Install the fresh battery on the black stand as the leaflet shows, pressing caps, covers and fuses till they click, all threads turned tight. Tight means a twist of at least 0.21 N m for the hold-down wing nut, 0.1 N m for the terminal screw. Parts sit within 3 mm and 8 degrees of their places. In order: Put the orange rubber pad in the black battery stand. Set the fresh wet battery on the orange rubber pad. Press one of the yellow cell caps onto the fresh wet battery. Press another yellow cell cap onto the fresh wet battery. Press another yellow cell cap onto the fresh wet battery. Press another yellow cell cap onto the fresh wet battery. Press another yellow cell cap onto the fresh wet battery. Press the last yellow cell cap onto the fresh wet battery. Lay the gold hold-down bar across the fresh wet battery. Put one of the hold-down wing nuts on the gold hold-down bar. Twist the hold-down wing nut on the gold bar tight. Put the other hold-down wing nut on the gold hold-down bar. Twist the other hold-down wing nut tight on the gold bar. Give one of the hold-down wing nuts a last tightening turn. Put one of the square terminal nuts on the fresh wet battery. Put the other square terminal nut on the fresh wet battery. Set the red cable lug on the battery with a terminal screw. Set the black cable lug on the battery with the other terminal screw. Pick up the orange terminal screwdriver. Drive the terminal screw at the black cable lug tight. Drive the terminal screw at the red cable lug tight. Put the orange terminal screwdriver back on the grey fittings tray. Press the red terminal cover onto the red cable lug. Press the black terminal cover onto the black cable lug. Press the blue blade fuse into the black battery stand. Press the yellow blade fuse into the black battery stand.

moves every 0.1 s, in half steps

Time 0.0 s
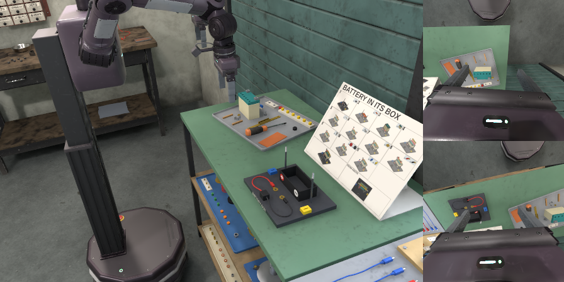C531 R503623521500600500478500597110e433534494 L480614638500600500478500597110e420536684

R496498501500500500460 L496498501
R494500499500492500460 L495486503
R488502496500478500460 L497468504500500500460e487474480
R483504492500468500500 L505484519500494502460e487474480
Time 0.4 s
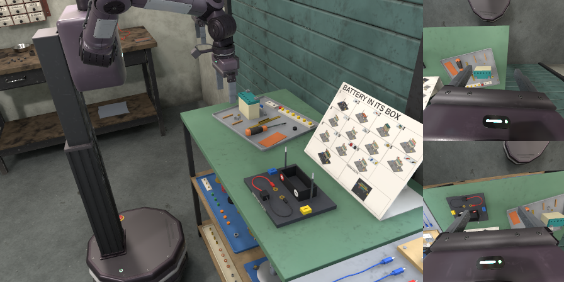C531 R502624520500600500470500595110e433534493 L480611639500600500478500597096e419533682

R479504489500464500500 L514526542499486506472e505502497
R479506489500464500460 L520562559497482508500e522530513
R479508491500464500460 L523576564497480508500
R477508489500466500460 L523580564497480508500
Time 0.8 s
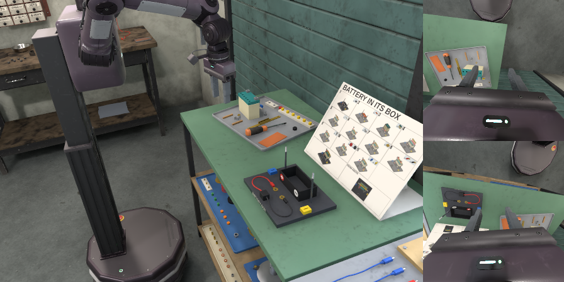C531 R498625517500600500445499584052e429533491 L485622650495600498466500594068e421537684

R472508484500466500468 L520578559497482508500
R468510481498466498500 L518576557497482506500
R469510479498464498500 L518576557497480506500
R466510481500464500500 L520576559495482505500
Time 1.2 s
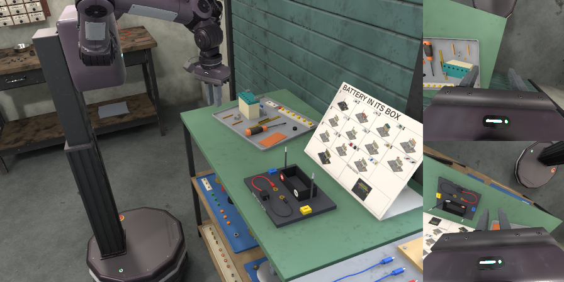C531 R492628513501600500423500563020e424534488 L490641664489599494451500587068e427548688

R466512481500466500500 L522578560495482505500e533568507
R465514479500466500500 L522578560497482506500e534574503
R463514477500466500500 L520576557497482506500e533568493
R463512477500466500500 L517564549495484505500e528560488
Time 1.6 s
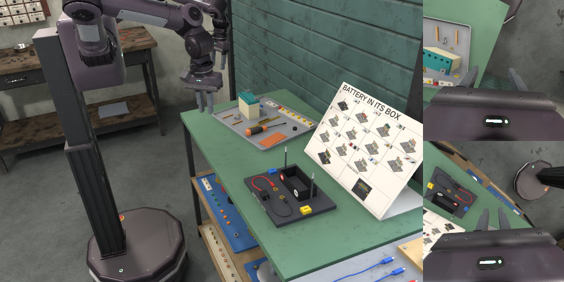C531 R485632508501600501409500541020e417535484 L496658677485598489439500579068e433562689

R463512477500470500500 L513548538495488503500e524554485
R472508482498480500500 L505530523498492502500
hold
R496498501500498502500 L498500502
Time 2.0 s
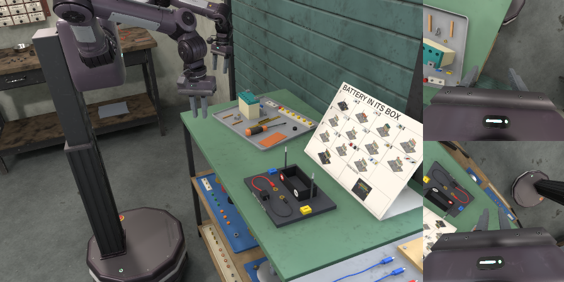C531 R481633505501600500404501529020e412535483 L497664681484598486436500576068e436570688

hold
hold
hold
hold
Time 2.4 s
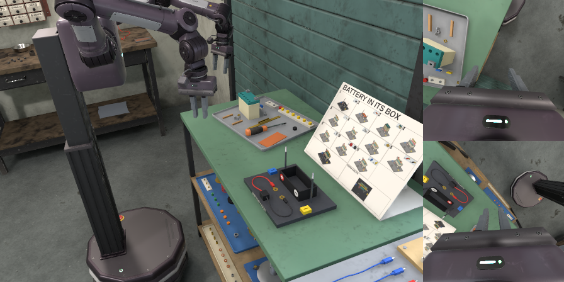C531 R481633505500600500404499529020e413535483 L498664681484598486436500577068e436570688

R492496501 L492496501
hold
hold
hold
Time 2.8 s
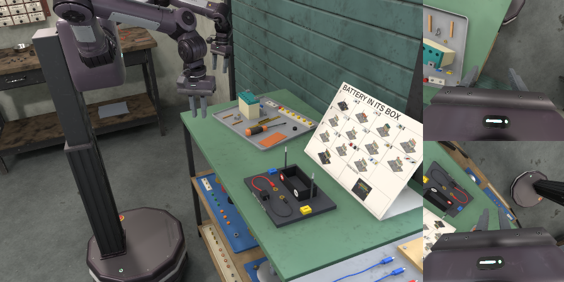C531 R480633505500600500404500529020e412535483 L497664681484598486436500577068e436569688

hold
B501498500
B502493500
B505486499
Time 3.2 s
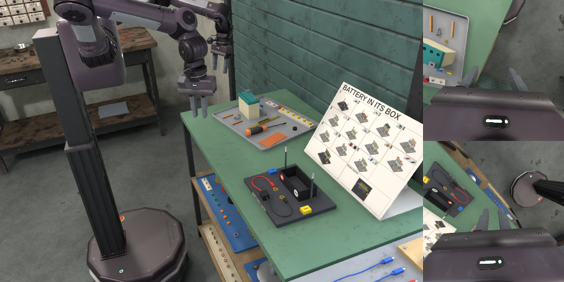C531 R481633504500600500404500529020e413535482 L498664680484598486436500577068e437569687

R499500496 B508478499
B510471498
B512464498
B514458497
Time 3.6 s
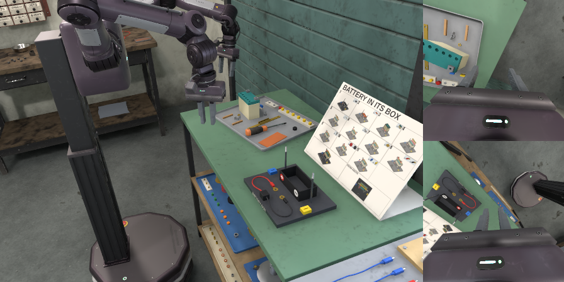C531 R487633493500600500405500530020e419535471 L505664669484598486436500577068e444570676

B516453498
B518449497
B519446497
B520443497
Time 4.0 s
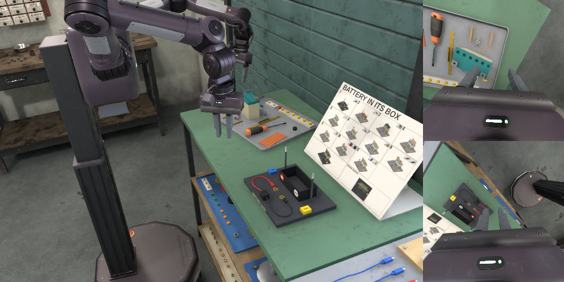C531 R500633469500600500405500531020e431535451 L520664644484598486437500577068e457569656

B520441497
B520440497
B520440496
B520442496
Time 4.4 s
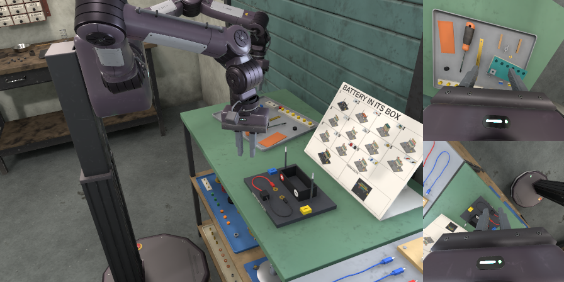C531 R514633443500600500405500532020e444535426 L535664618484598487438500578068e472569631

B519444497
B519447498
B517451498
B515456497
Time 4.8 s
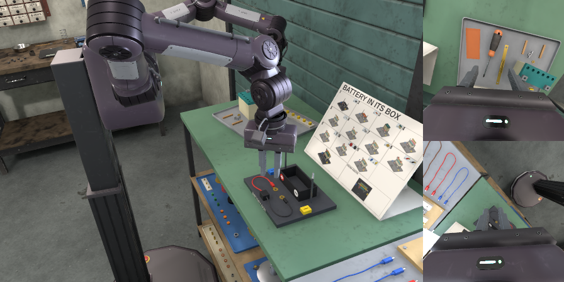C531 R525633421500600501405499532020e455535405 L548664597483598487438500579068e486569609

B513461497
B512467498
B510473499
B507480499
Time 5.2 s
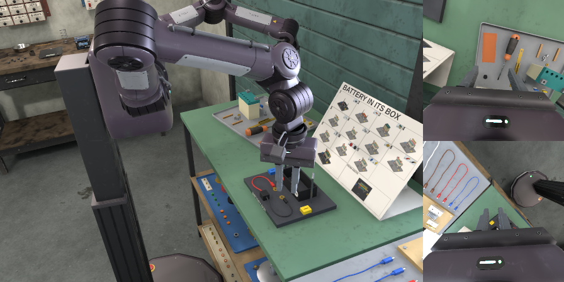C531 R532633408500600501406499533020e463535391 L556663583483598487439500579068e494569595

B504488499
hold
hold
hold
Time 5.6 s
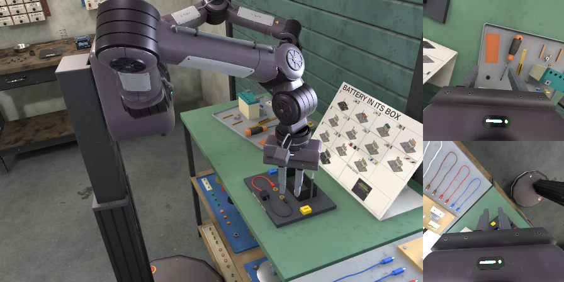C531 R533633407500600500406500533020e464534388 L557664582483598487439500579068e496569592

hold
hold
hold
hold
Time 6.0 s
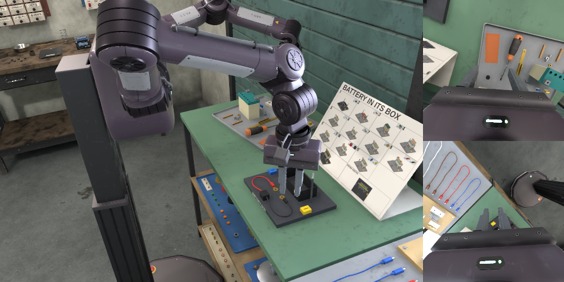C531 R533633406500600500406499533020e464535388 L557664582483598487439500579068e496569592

hold
hold
hold
L496518499
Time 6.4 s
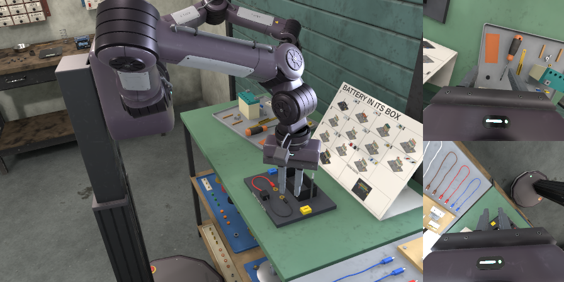C531 R533633407500600500406500533020e464535388 L557664582484598487439500579068e496569592

L496542497
L497566495
L499582496e516566484
L497590495e515578480
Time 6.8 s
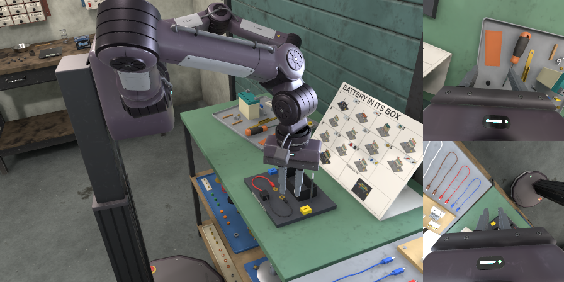C531 R533633407500600500406500533020e464535388 L557680581483598487439500579068e498579590

L495586495e512572475
L494566497e507558477
L496542499e509544477
L496520501
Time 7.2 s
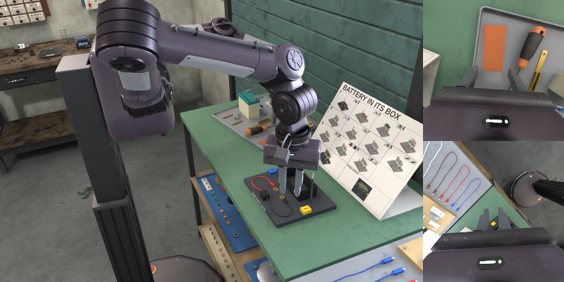C531 R533633407500600500406500533020e464535388 L557693580483598487439500579068e500591587

L496506499
hold
L496498501
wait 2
L498516502500498500500
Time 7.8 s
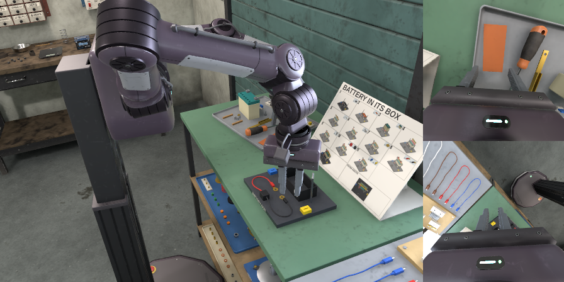C531 R533633407500600500406500533020e464535388 L557693580483598487439500579068e500592587

L500534502500496498500
L498542502
L498534502500498500500
L496518499
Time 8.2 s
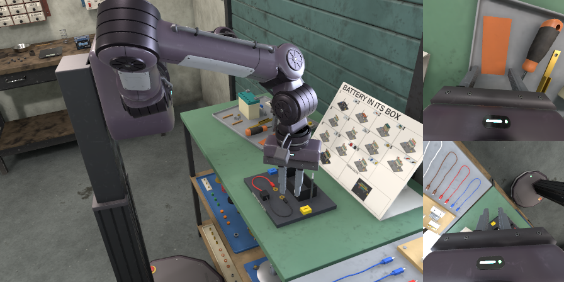C531 R533633407500600500406500533020e464535388 L558702580484598487437500578068e501598582

L496504499
hold
L494498501500500500460
L494498501500500500460
L494498501500500500460
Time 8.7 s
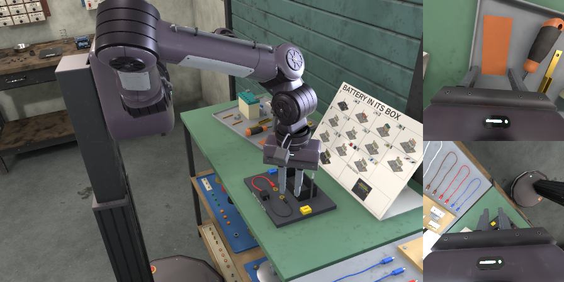C531 R533633407500600500406500533020e464535388 L558702580484598487437500578068e501599581

hold
hold
L494498501500500498460
L494498501500500498490
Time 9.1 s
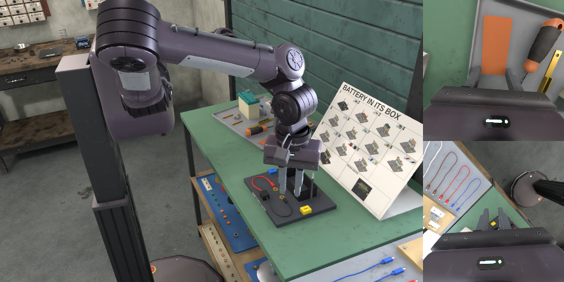C531 R533633407500600500406499533020e464535388 L558702580484598487437500578055e501599582

L494498501500500500490
L494500501500500500490
L496498499
hold
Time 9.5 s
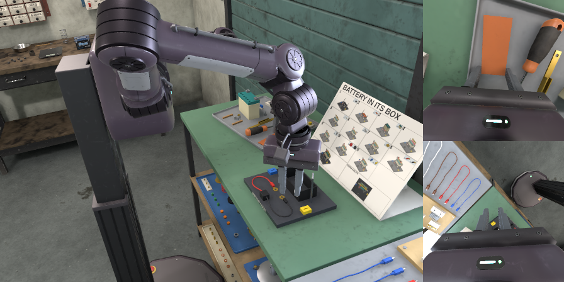C531 R533633407500600500406500533020e464535388 L557702580484598487437500578055e501599582

hold
hold
hold
L494474501
L494446501
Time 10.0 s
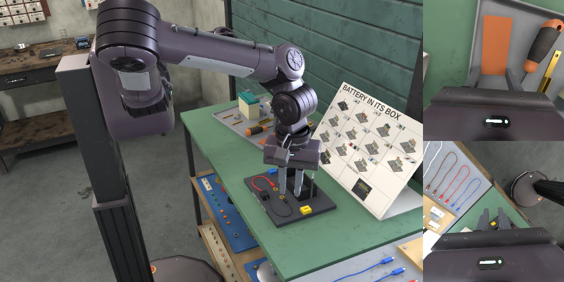C531 R533633407500600500406499533020e464535388 L558700580484598487437500578055e501597583

L494418499
L491402493500504500500
L484402471500516498500e488430527
L474418444503530496500
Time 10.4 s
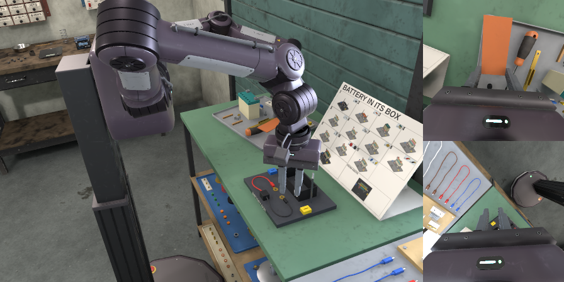C531 R533633407500600500406499533020e464535388 L557680577485598488441501581055e497583592

L465450420505542495500
L463478404505550493500
L462494398503554490500
L464498398502554488500
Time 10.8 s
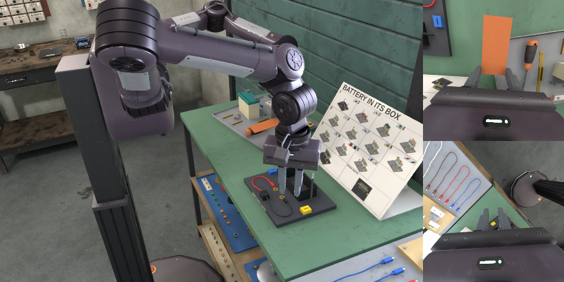C531 R533633406500600500406499533020e464535388 L549674557488599497474500596055e497576593

L462500398500554488500e514488472
L462498398499554490500e517484464
L462498398499554490500
L462498396497554490500
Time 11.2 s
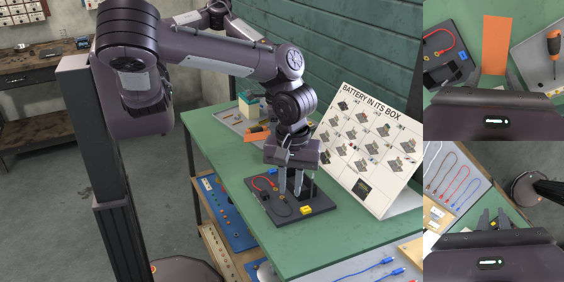C531 R533633407500600500406499533020e464535388 L543674537496600501510500600055e500574586

L462500396495554489500
L464498396493554489500e517492448
L469498395493554491500
L477498392493556491500
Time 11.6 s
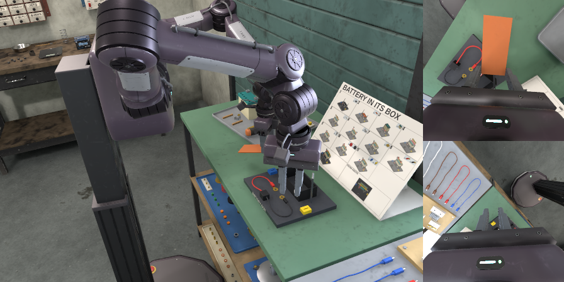C531 R533633407500600500406500533020e464535388 L535674514504600498549500587055e504572574

L496498388491556491500
L513498391491556491500e512498419
L529498395491556493500
L538496402489552492500
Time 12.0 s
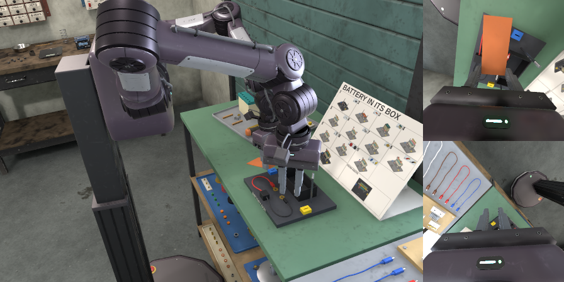C531 R533633406500600500406500533020e464535388 L537674486507599489584500554055e507573557

L533496424491540495500
L523496449492528497500
L512496475496516497500
L503498494
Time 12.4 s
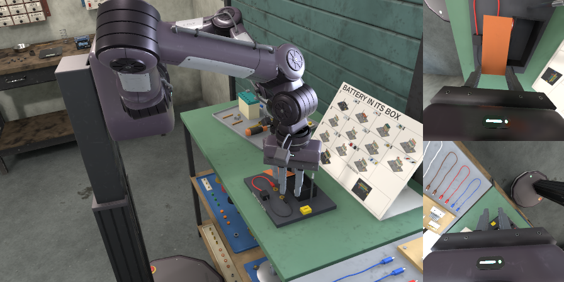C531 R533633406500600500406500533020e464535388 L543673474506598482594500533055e507574548

hold
hold
hold
hold
L497498504
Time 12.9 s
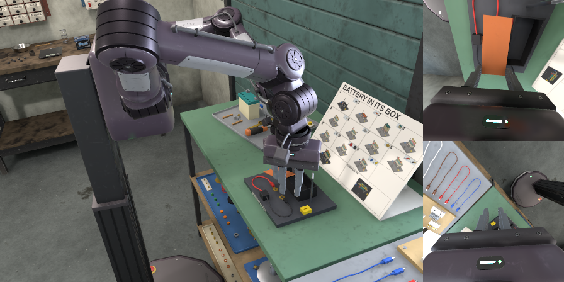C531 R533633406500600500406500533020e464535388 L543673474506598482594500533055e507574547

L497500504
hold
hold
hold
L517498508
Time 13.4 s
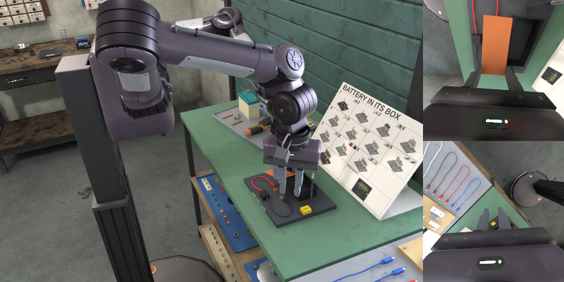C531 R533633407500600500406500533020e464535388 L543674474506598482594500533055e507574547

L536498515
L548500519e499504482
L554502520
L550506517
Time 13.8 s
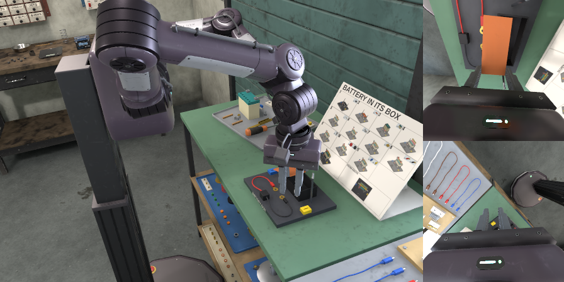C531 R533633407500600500406500533020e464534388 L554674477506598482594500533055e507575545

L538514516
L521522511
L505530505e500540488
L498534502e502542488
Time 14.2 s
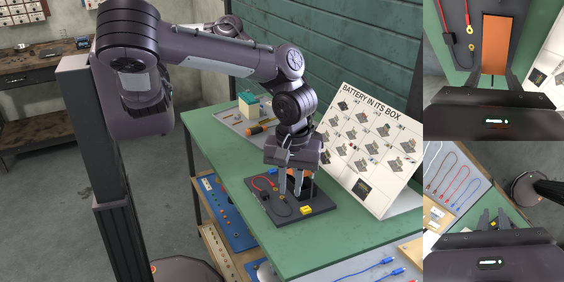C531 R533633406500600500406500533020e464535388 L560679479506598482594500533055e507581542

L497536506e498532488
L497534504
L495530503
L496516501
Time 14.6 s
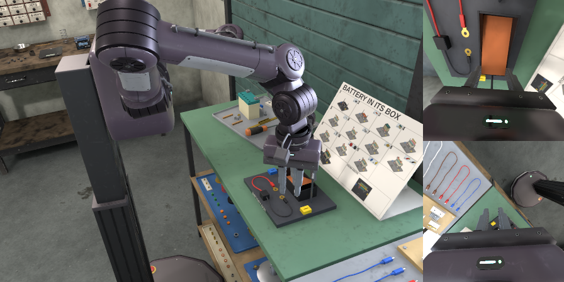C531 R533633407500600500406500533020e464534388 L560687479506598482594500533055e506587541

hold
hold
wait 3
L497496504
hold
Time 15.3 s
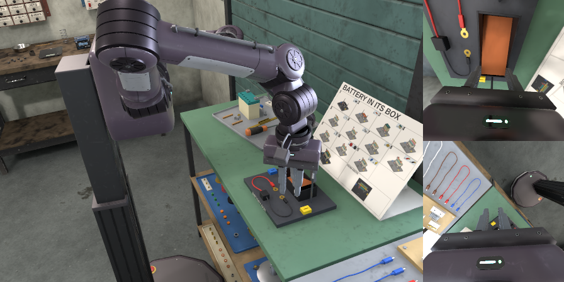C531 R533633407500600500406500533020e464534388 L560687479506598482594500533055e506587541

hold
hold
L496498501500500500511
hold
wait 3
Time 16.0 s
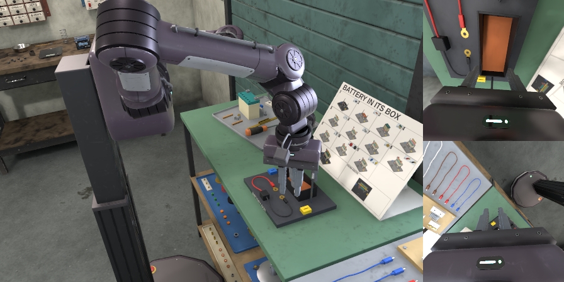C531 R533633407500600500406500533020e464534388 L560687479506598482594500533066e506587541

hold
hold
hold
L495476503
L495450503
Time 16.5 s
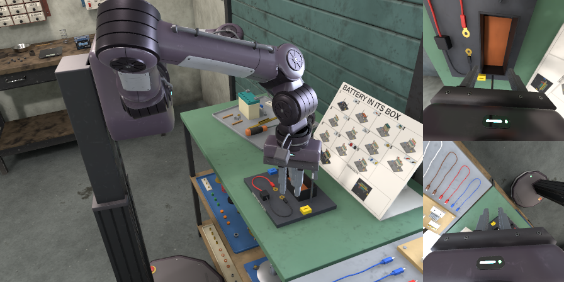C531 R533633406500600500406499533020e464535388 L560684479506598482594500533066e506586541

L497424510500504500500
L493412523500510502512
L487420549502526502500
L479440576502544500500
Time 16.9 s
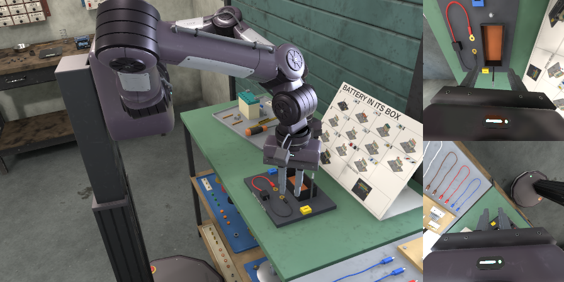C531 R533633406500600501406499533020e464534388 L558667486503598482598500519066e507574549

L476466596502554500500
L475488604504558501500
L475498608504560501500
L475500606504562501500e483462546
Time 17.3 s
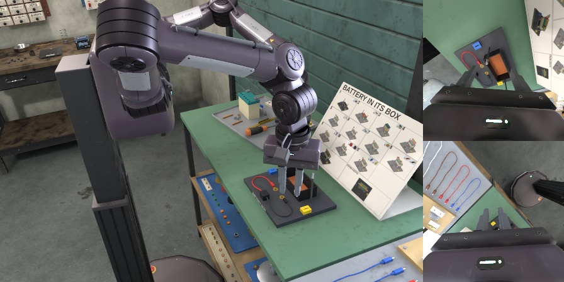C531 R533633407500600500406499533020e464535388 L553665509496599485597500475078e505565565

L475502606504562499500
L475502606504560499500
L475502608504560499500e483492552
L477502608502560498500e483512562
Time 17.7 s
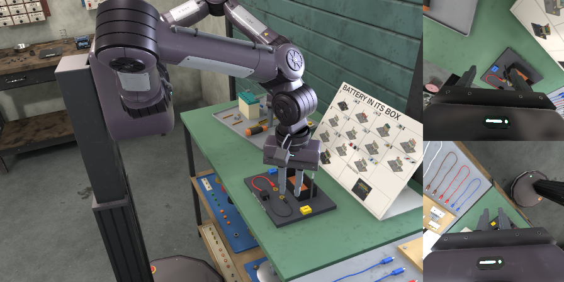C531 R533633406500600501406499533020e464535388 L548665532492599491575500434078e500559577

L477506608502562498500e481518564
L479506608503562496500e477514561
L479504606503562496500e475520561
L477504604503562496500e471522561
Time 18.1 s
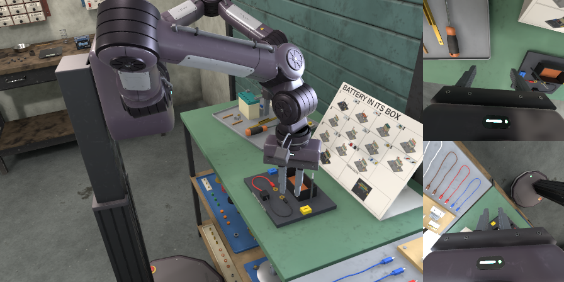C531 R533633407500600500406499533020e464535388 L544667555491599496537500407078e494562592

L477504606503562496500e466516558
L479504606501562496500e462514555
L479504606501562496500e458516555
L477504606501562496500e457512548
